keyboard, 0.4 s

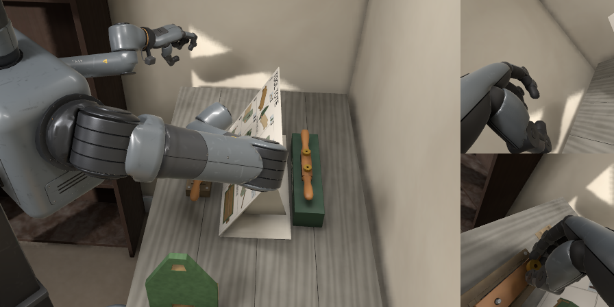R -83 981 1043, 0 100 -2, -31 1 95, 13, tips 17 31 124, 25 62 124, 6 60 125, -14 42 56. L -136 797 1275, 33 87 35, -68 48 -55, 21, tips 17 -20 108, 26 -72 109, 6 -44 75, -13 -40 67. Base. Camera 1063, 0 69 73, 100 0 0

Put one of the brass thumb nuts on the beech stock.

R> r1 w2 e33 x13
